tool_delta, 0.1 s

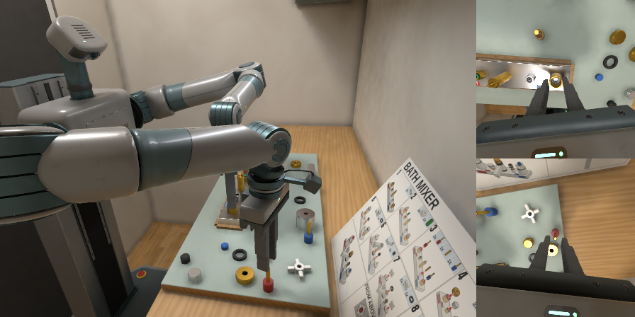R 37 445 457, 0 100 0, -49 0 -87, 26. L -43 466 716, 0 100 0, 1 0 -100, 32. Base. Camera 556, -2 42 91, 100 5 0

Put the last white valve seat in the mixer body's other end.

R503501528500500501500 L500499486500500500506 B500500500
